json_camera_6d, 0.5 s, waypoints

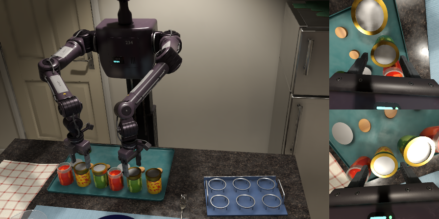R -372 237 1604, 5 87 49, 87 21 -45, 75. L -138 256 1560, 5 87 50, -55 44 -71, 75. Base. Camera 1101, -4 -87 -49
{"right": {"position": [-0.372, 0.237, 1.604], "rotation": [0.495, -0.449, 0.744, 0.867, 0.211, -0.450], "gripper": 0.075}, "left": {"position": [-0.138, 0.256, 1.560], "rotation": [0.835, 0.239, -0.496, -0.549, 0.436, -0.713], "gripper": 0.075}, "base": [0.000, 0.000, 0.000]}

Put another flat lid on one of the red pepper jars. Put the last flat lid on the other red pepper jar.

{"right": {"position": [-0.420, 0.184, 1.680], "rotation": [-0.277, -0.465, 0.841, 0.960, -0.174, 0.220], "gripper": 0.075}, "left": {"position": [-0.183, 0.210, 1.642], "rotation": [0.986, 0.042, -0.164, -0.163, 0.495, -0.853], "gripper": 0.075}, "base": [0.000, 0.000, 0.000]}
